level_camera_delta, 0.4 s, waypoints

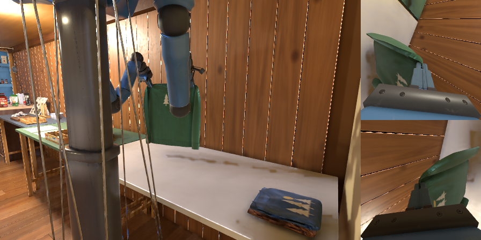R 73 3 1276, 23 67 71, -21 74 -63, 3. L -203 3 1365, 22 67 71, 21 -74 64, 3. Base. Camera 482, 0 17 98, 100 0 0

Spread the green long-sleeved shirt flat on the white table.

R500500501500500500498 L500500501500500500498 B497482523
